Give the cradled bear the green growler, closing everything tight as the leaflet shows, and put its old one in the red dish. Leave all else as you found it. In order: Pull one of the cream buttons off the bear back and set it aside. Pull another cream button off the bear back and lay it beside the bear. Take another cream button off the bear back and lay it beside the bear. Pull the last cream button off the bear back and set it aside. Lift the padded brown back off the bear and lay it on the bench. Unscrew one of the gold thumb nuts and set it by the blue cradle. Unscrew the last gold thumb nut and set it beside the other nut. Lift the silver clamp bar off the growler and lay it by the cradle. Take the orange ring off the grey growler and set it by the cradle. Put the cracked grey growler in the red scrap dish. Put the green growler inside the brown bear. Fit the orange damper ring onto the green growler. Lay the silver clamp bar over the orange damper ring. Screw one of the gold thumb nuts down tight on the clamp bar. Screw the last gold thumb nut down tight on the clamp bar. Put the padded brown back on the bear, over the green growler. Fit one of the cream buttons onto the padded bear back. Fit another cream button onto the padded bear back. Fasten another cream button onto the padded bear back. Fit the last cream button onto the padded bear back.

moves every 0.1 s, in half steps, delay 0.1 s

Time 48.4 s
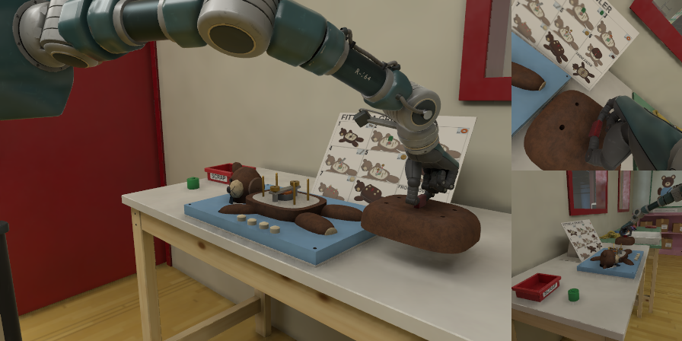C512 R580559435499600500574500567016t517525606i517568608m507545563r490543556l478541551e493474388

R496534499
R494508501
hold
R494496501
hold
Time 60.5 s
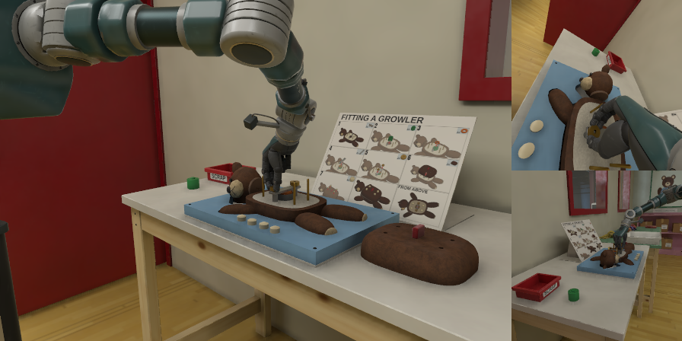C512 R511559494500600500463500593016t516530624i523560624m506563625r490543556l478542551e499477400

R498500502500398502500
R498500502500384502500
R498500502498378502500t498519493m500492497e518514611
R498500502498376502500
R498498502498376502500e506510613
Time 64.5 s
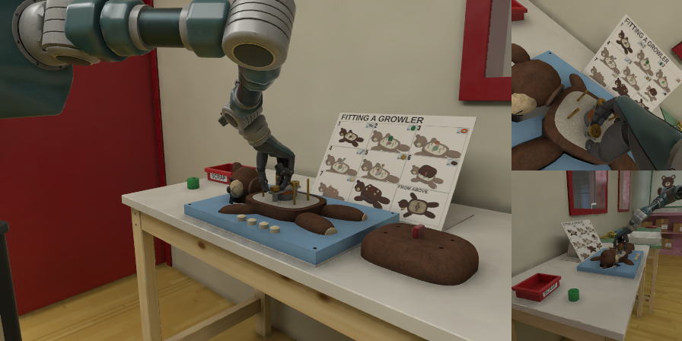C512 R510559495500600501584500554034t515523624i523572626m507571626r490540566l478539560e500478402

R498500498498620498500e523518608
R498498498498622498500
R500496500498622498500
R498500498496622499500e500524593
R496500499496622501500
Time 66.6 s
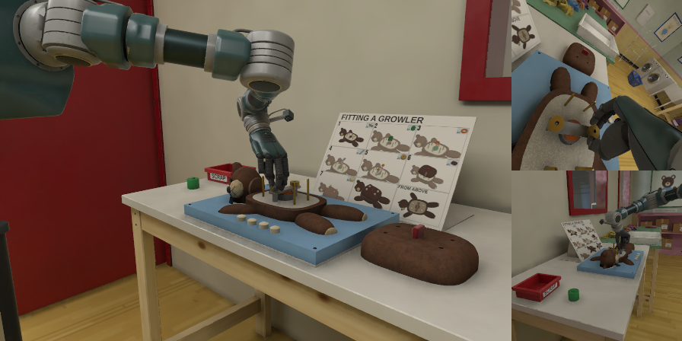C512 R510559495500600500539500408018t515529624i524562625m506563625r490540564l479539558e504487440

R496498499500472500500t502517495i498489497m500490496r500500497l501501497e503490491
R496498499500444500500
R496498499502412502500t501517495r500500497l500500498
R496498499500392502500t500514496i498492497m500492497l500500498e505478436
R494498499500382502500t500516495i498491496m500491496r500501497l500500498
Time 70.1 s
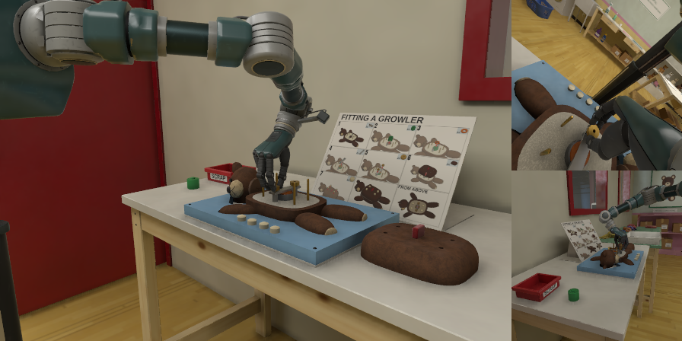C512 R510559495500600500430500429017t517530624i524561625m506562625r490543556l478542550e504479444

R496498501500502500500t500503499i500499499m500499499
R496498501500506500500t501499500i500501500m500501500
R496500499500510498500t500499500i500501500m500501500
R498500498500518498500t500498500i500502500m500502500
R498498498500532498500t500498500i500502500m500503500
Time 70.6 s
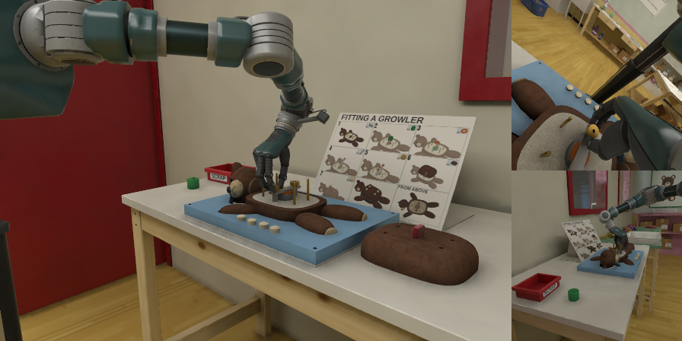C512 R510559495500600500426500432021t517527624i525563626m507563625r490543556l478542550e504479443

R498498498500556498500t499494500i500509500m500507500r500499502l500499501
R498500498500586498500i499508500m500507500r500496504l501497503
R498500498500610498500t498496500i499505500r500499505l500499504e504502430
R495498497502620498500t499500500r500499503l501498504
R496496499502622498500r499501505l501499505e497488401
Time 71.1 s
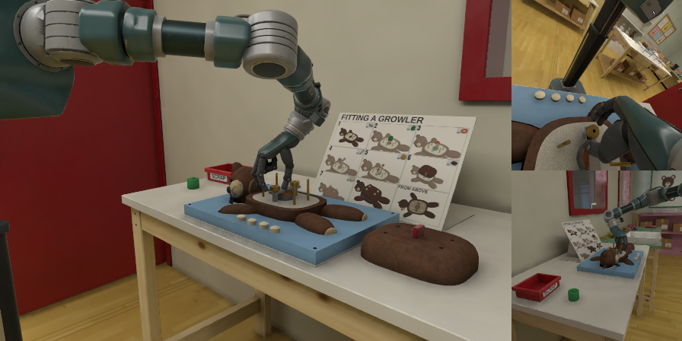C512 R510559495500600499400500496035t516521624i524572626m507571625r490541560l478540554e505481433

R496498499502622500500t499501500
R494498501502618500500l500501503
R494498499500610498500r500500502l500500502
R496498501500602498500
R496498501502588498500
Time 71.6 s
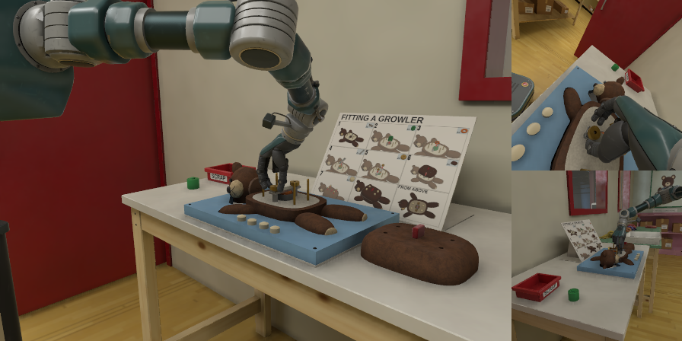C512 R510559495500600499446501584034t515522624i524572626m507572625r490541565l479539559e501478407

R496498501502570498500r500499501
R496498501502560498500
R496500501500556498500
R496500499500556500500
R496498501502556500500
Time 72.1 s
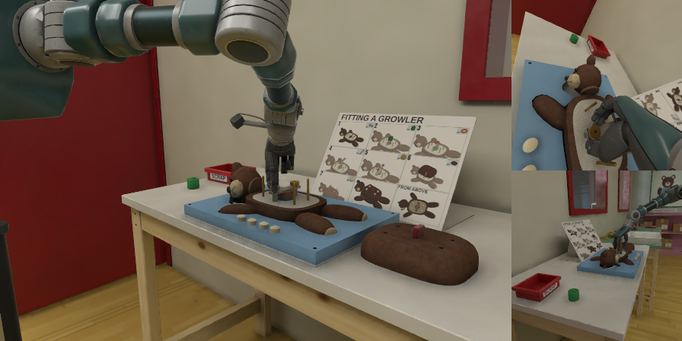C512 R510559495500600499504501600034t515522624i524572626m507572625r490540566l479539560e498476397

R496498501502556498500
R496498501500556498500
R498498500500558498500
R500496500500568498500e512500522
R500498500500580498500
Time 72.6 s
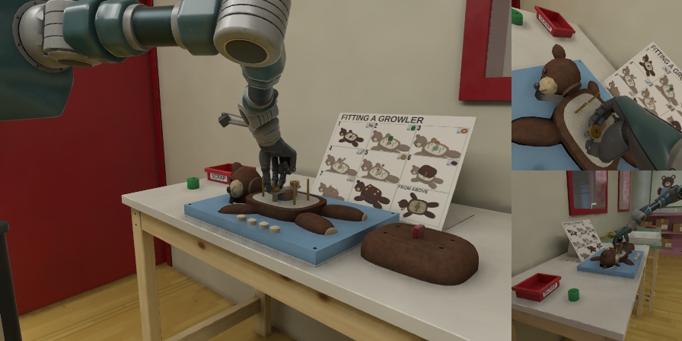C512 R510559495500600500553500585034t515522624i524572626m507572625r490540566l479539560e497477396

R498496502500590498500
R498500500500604498500
R500498500500616498500e526514601
R500498500498622498500
R500498500498622498500
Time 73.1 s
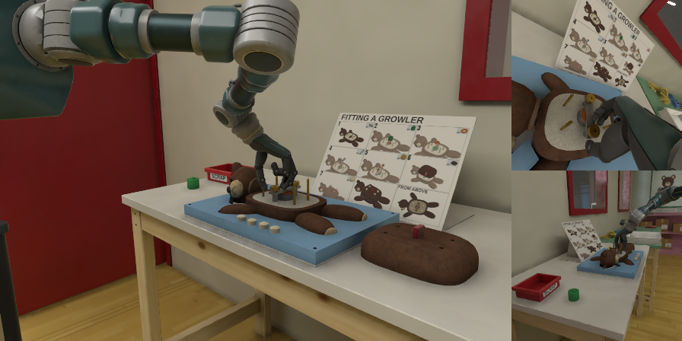C512 R510558495500600501599500511034t515522624i524572626m507572625r490540566l479539560e503479413

R497500496498622498500e506522601
R497498496498622498500
R498498498496622501500
R496500499496608501500e494520558
R496500499498564500500
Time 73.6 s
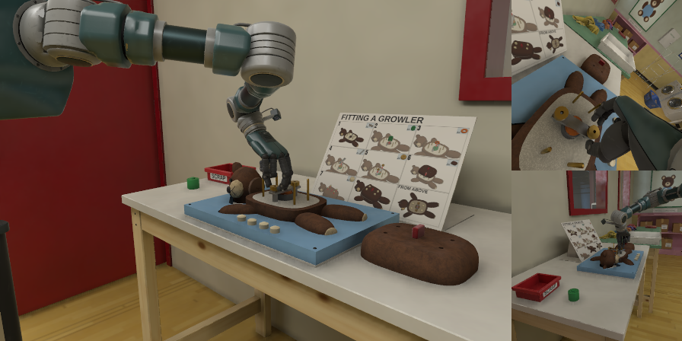C512 R511559495500600500555500417034t515522624i524572626m507572625r490540566l479539560e504485436

hold
R496498499
hold
Rt500504500i500496500m500497500
Rt500505500i500494500m500496500
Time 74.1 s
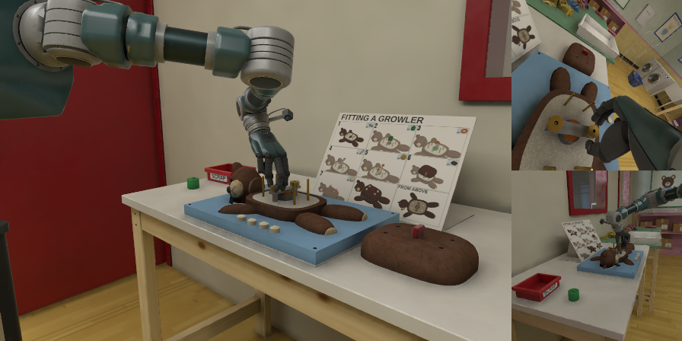C512 R510559495500600500540500408034t515522624i524572626m507572625r490540566l479539560e504486440

Rt500505500i500494500m500496500
Rt500504500i500494500m500496500
Rt500504500i500494500m500496500
Rt500504500i500494500m500496500
Rt500499500i500499499m500496500
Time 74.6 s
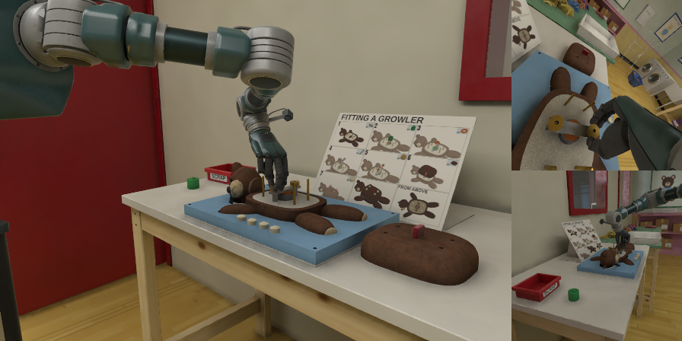C512 R510559495500600500540500408020t515529625i524563626m507565625r490540566l479539560e504486440

Rt500502499i499497499m500499500
Rt501510497i499494498m500497498r500500499l500501499
Rt501516496i499491498m499495498r500500497l501500497
R496498499500492500500l501501497
R496498499500468500500m500494498r500500497
R496498499500438500500i498491497r500500497l501500497
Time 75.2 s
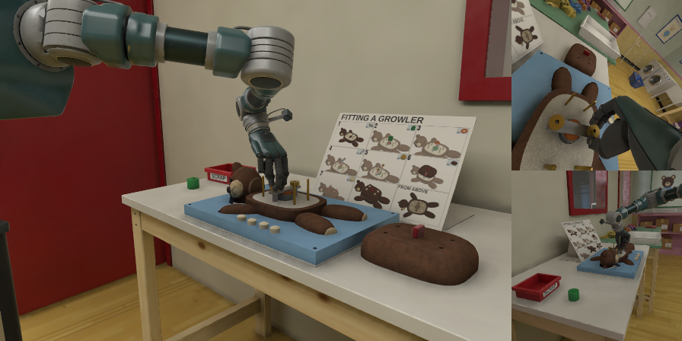C512 R510559495500600500544500410017t516530624i524562626m506564625r490540563l479539557e504486440

R496498499500408502500t501515495i498490497m500493497l500500498e506480452
R496498499500388502500t501518494i498489496m499492496r500500497l500500498
R496500499500380502500t501519493r500501497l500500498
R496500499500378502500t501519494i498489496l500501498e495476401
R494498499502378502500m500492497r500501497l500501498
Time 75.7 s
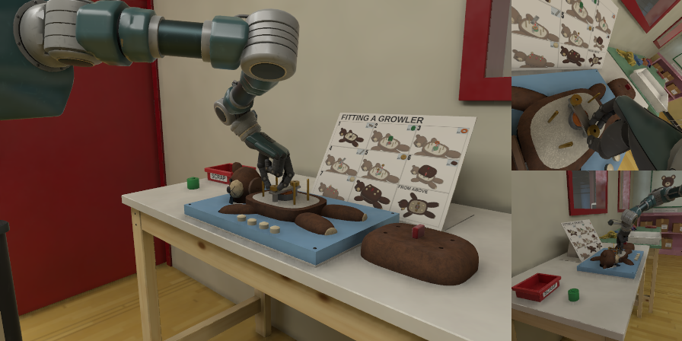C512 R510559495499600499598500479017t515531624i524561625m506563624r490541559l479540553e505482427

R494498499502380502500
R494500499502382502500
R494500499502390502500r500501499l500501499
R494500499502408502500
R494500499502426502500
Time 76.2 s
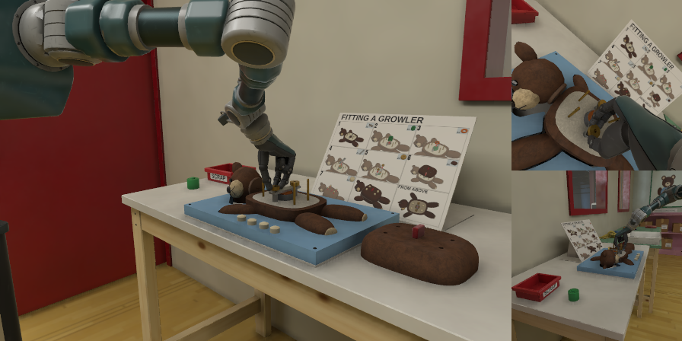C512 R510558495500600499568501573016t514531624i524561625m506564625r490542556l478541551e499477401

R494500499502434502500
R496500499500438502500
R496500499500442502500
R496502501502444502500
R496500501502444502500t504519494r500501499
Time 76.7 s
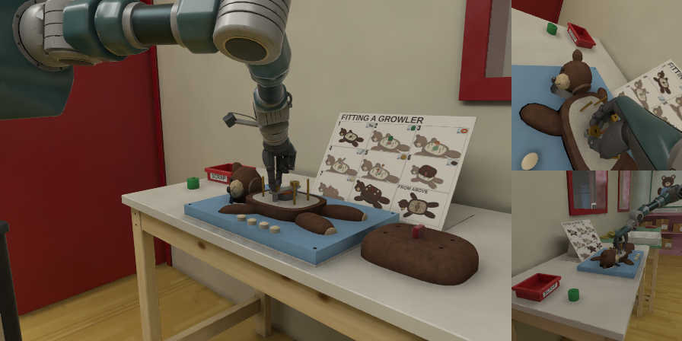C512 R510558494500600499517501598016t513531624i524560625m506564624r490542556l478542551e497476396

R496500501500442500500
R496500501500438500500
R494500501500432502500
R494500501500426502500e518504546
R496500501500416502500
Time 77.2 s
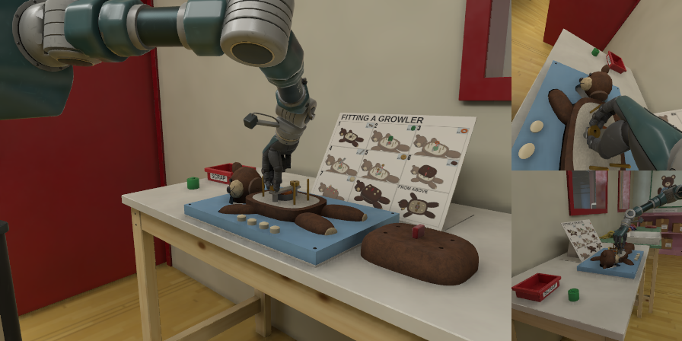C512 R511558494500600500463500593016t515530624i524560625m506562624r490543556l478542551e499477400

R496500501500398502500
R496500501500382502500e521510598
R496498501500376502500
R496498501500376502500e512508614
R496498501500378502500
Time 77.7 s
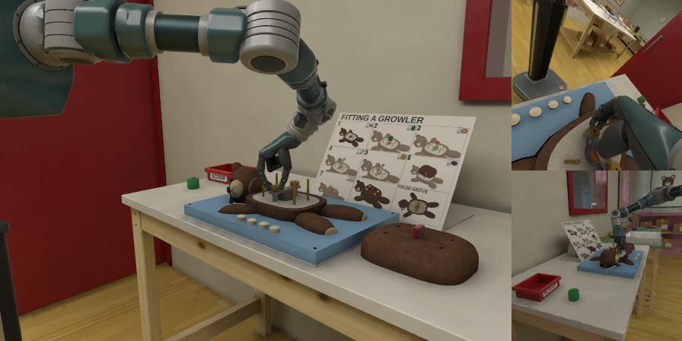C512 R510558494500600501402500522016t517529624i524560625m506562624r490543556l478542551e504479421

R498498500498378500500t500521493i498491497m500495498
R496498501498376500500e496502590
R496498503498398500500
R496498503498444500500t498520493
hold
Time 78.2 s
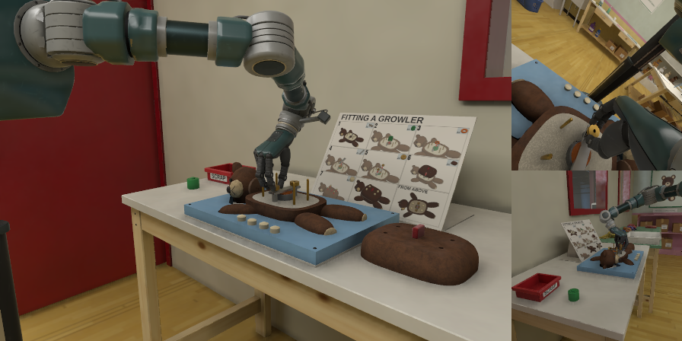C512 R510558495499600501428500431016t518530624i524561625m506562624r490543556l478542551e504479442

hold
R496498499
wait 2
R496498499500502498500t499511497i499494499m500496499
R496498499500506498500t500501500i500499500m500499500
R496498501500508498500t500499500i500501500m500501500
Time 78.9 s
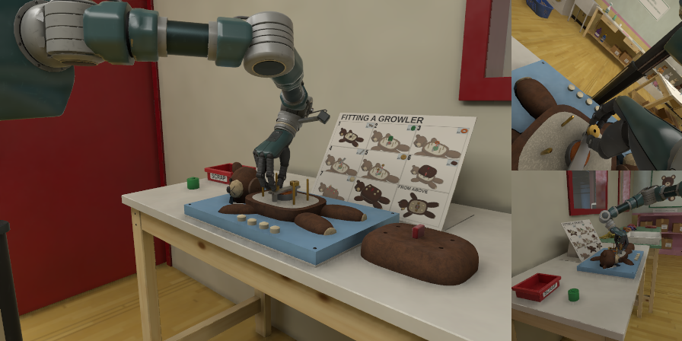C512 R510558495499600501429500429017t517530624i524561626m506563624r490543556l478542551e504479444

R496498501500514498500t500499500i500502500m500502500
R498500498500530498500t500499500i500502500m500503500
R498500498498550498500t499498500i500502500m500503500
R497500496498580498500t499493499i499509499m500507500r500499502l500499501e503498459
R498498498500604498500i499508499m500505500r500498506l501498505
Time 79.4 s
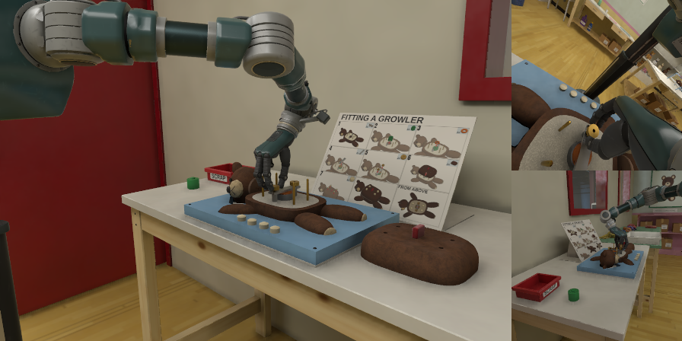C512 R510558495499600500415500447023t517527625i525564626m506566625r490543556l478542551e504480441

R497498496502618498500t499497500r500499504l500499504
R495498497500622498500r500498504l500499503
R495498497500622498500r500499505l500500502e489490394
R496498501500620498500
R494498501502612498500l501500502
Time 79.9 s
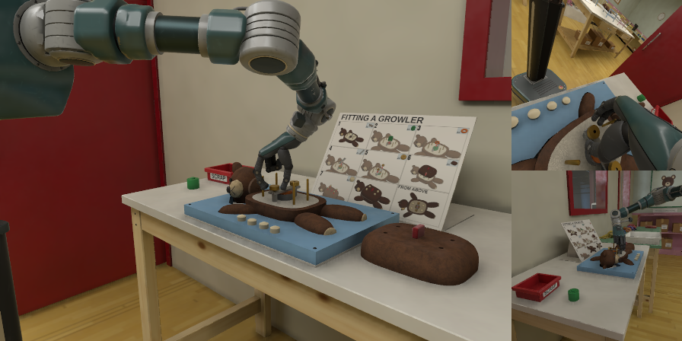C512 R510559495500600499411500545034t516522624i524572625m506571625r490540562l478540556e504479418

R494498501502604498500r500500502
R496498499502590498500l500500502
R496498499502574498500
R496498501500562498500
R496500501500556500500
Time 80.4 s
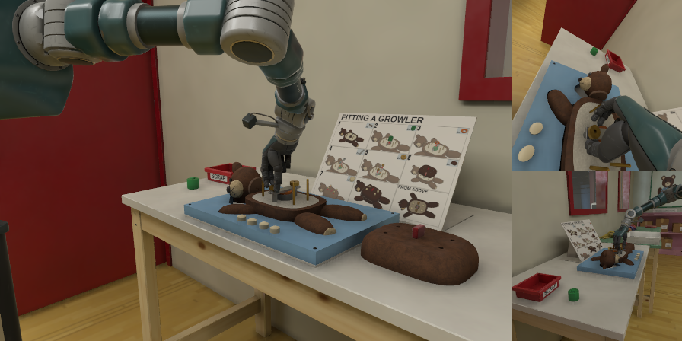C512 R510558495500600499477501597034t516522624i524572625m506571625r490540566l478540559e499476399

R496500501500556500500l501499501
R496498499500556498500
R496496499502556498500
R498498500502556498500
R498498502500556498500
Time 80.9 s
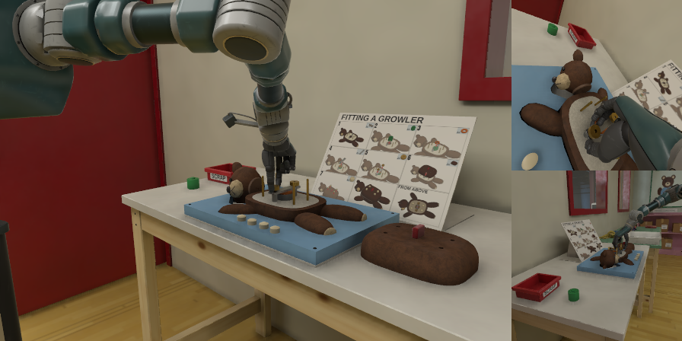C512 R510558494500600500527501596034t516522624i524572625m506571625r490540566l479539560e497476396

R498498502500566498500
R498498500500578498500
R498498500500588498500e521506551
R500498500500602498500
R502496500500614498500e527506597
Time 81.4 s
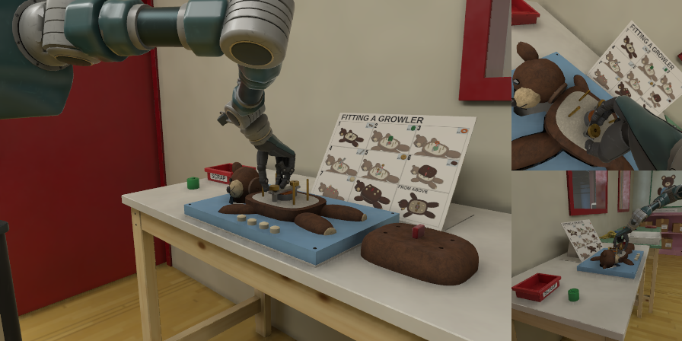C512 R510559494499600500579501562034t516522624i524572625m506571625r490540566l479539560e500477402

R498500498498620498500
R500498500497622496500
R498500498498622498500
R498498498498622498500e502520589
R497498496498622500500
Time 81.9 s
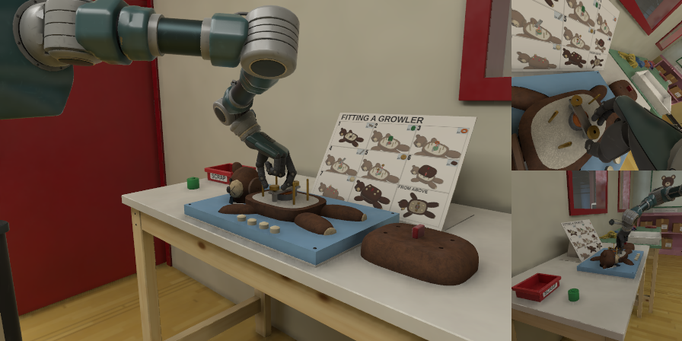C512 R511558495500600501592500461034t516522624i524572625m506571625r490540566l479539560e505481428

R496498499498614500500
R496498499496574501500
hold
hold
R496498499500500502500
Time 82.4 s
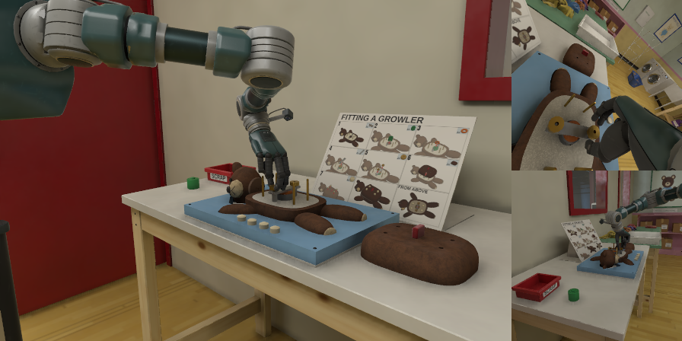C512 R510558495500600499540499408034t516522624i524572625m506571625r490540566l479539560e504485440

hold
R498500500
hold
hold
Rt499505500i500496500m500496500
hold
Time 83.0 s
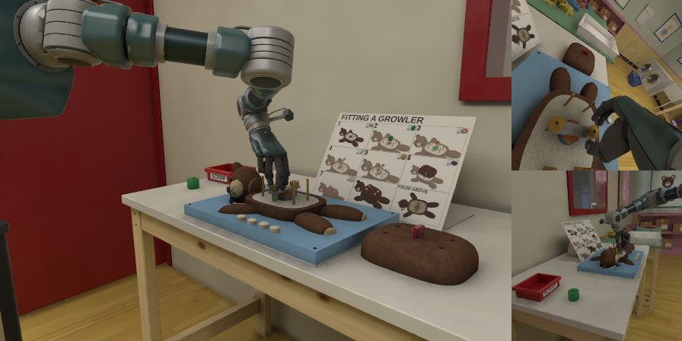C512 R510558495499600500540500408034t516522624i524572625m506571625r490540566l479539560e504486440

Rt500505500m500496500
Rt500505500i500496500m500496500
Rt500504500m500496501
Rt500499500i500496501m500496501
Ri500496500m499500500
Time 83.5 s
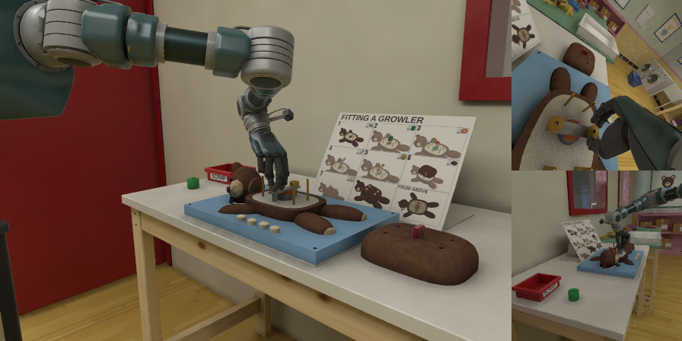C512 R510558495499600500540500408022t515528625i524566625m506565625r490540566l479539560e504485440

Ri500495500m500500499
Ri500494500
Rt500502500i500499500m500499500
Rt501508498i499498499m500496499r500501499l500500499
Rt501511497i499497498m500495498r500500497l500500497
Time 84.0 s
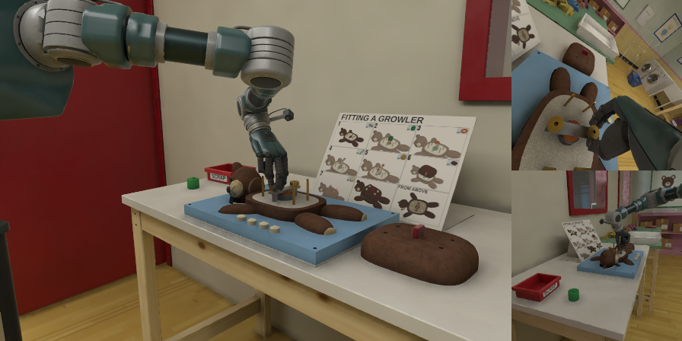C512 R510558495499600500540500408021t515527625i524562626m506564625r490540566l479539560e504485440

R496498501502486498500i499496498l501500497
R496498501502460498500t501510497i499495498m500495498r500500497e503484485
R498498500502428500500t501511497i499494498m500494498r500500497l501501497
R498498500500400502500t500512497i499493498m500493498
R496498501500384502500r500500497l500500498
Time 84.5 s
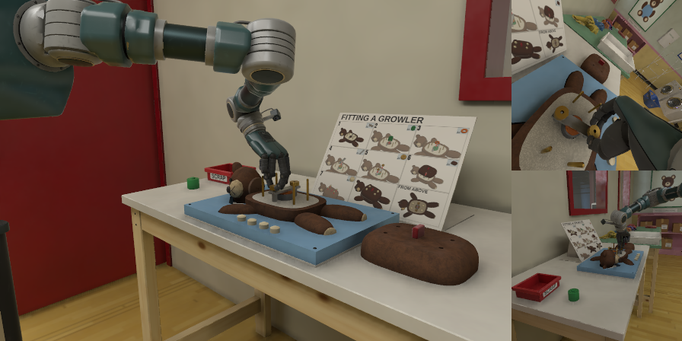C512 R510558495500600500570500429017t516530624i524561625m506564625r491540562l480539555e504483437

R496498501500380502500t500514496m500492497r500500497l500500498e499478413
R494498499502380502500t500516495i499493498l500500498
R494498499502378502500t500518494m499491496r499501497l500501498
R494500499502380502500
R494500499502386502500l500501499
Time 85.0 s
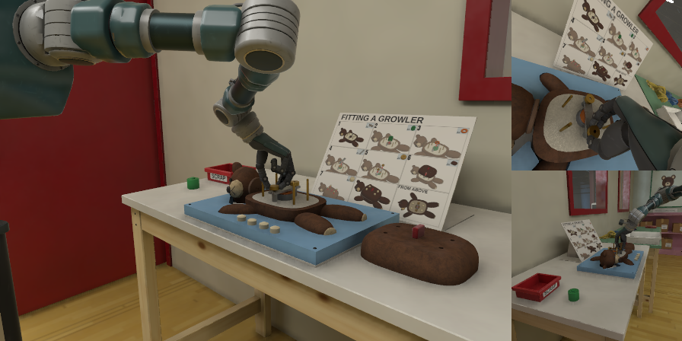C512 R510558495499600500595501530016t516530624i524560625m506563625r490540558l479540552e503478414

R496500499502396502500r500501499l500501499
R496500501502414502500
R496500501500430502500
R496500501500436502500t499517495r500502499l500501500
R496500501502440502500
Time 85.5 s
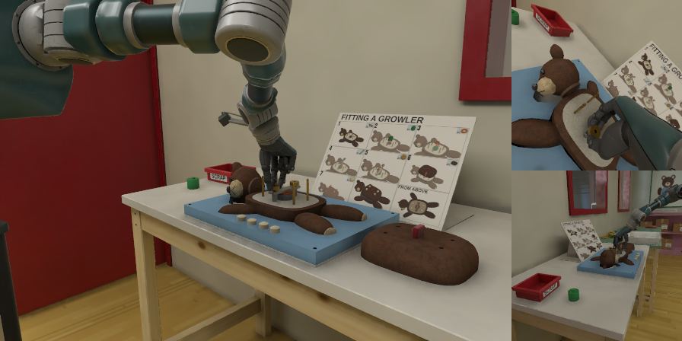C512 R510558495500600499544501590016t516530624i524560625m505563624r490541556l478541551e498476397

R498500498502442502500
R498500500500444500500
R498500500500444500500
R498500500500442500500
R498500500500436502500
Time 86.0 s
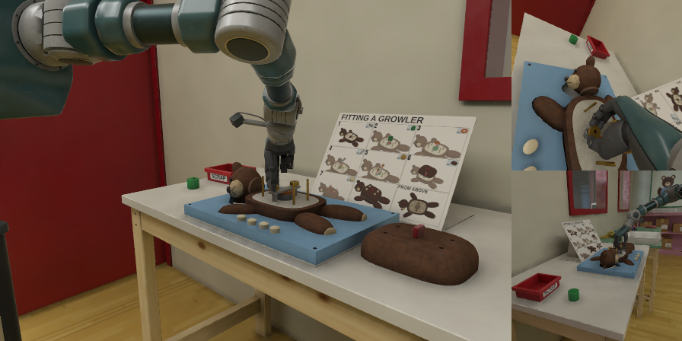C512 R510558495500600499495500600016t515530624i524559625m505563624r490543556l478542551e498476397

R498500500500428502500
R498498502502424502500
R498500502500410500500
R498500502500392500500t497518494e524512589
R500498502500380502500
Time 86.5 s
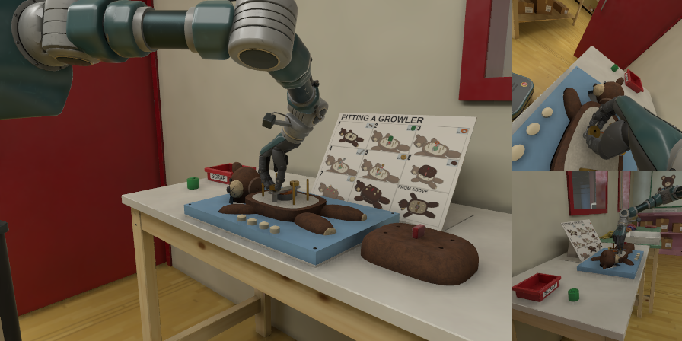C512 R510558494500600500431500573016t517530624i524559625m505562624r490543556l478542551e501478407

R500494502500378502500
R499494504498378502500e510512612
R499492504498376500500
R498490502498376500500e497490596
R496490503498378500500e494486582
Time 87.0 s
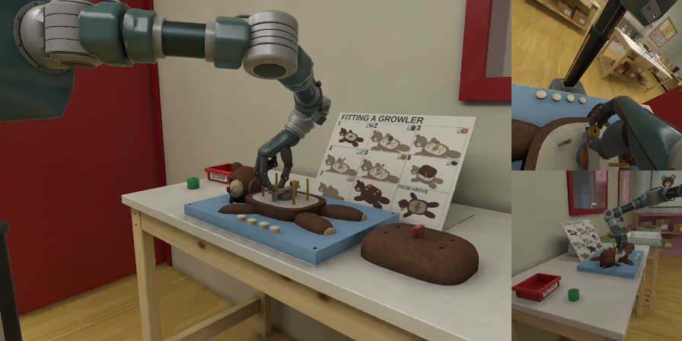C512 R510558495500600501404500472016t516531624i524560625m506563625r490543556l478542551e505481433

R496492503498412500500e495492554
R496494501498458498500e498500523
hold
hold
R496482499498510498500m500489496
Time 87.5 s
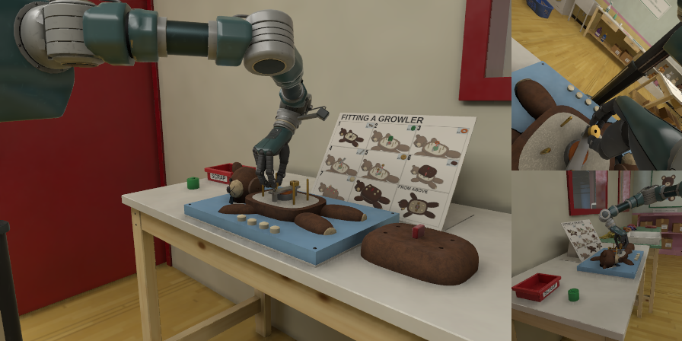C512 R510557495500600501430500429016t514531624i524560625m506564625r490543556l478542551e504479443

R500468498498524498500
R504456497500548498500
R510452498500572500500e503484459
R532464498500594500500t501516495m500488495
R555480502500608498500
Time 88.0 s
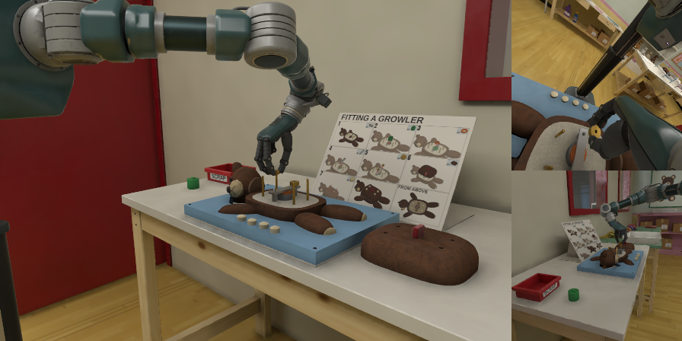C512 R512547495500600500407500463016t513531624i524559625m506565626r490543556l478542551e505476438

R570494504500614498500
R578498504500616498500
R580500506500618498500e497498450
R580500506500618498500e495494448
R580498506499618496500t502516495i499495498m499487494e495496448
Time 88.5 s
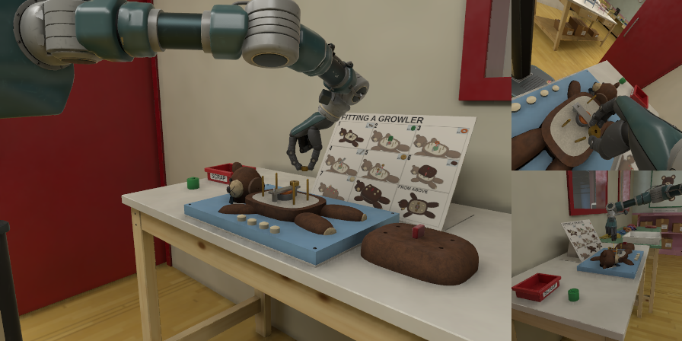C512 R532546497499600499421500562016t513531624i524559625m506565625r490543556l478542551e505476425

R580500504499616496500e493492450
R576502505499614496500
R572504503499610496500
R556514504501594496500
R541524503501578496500
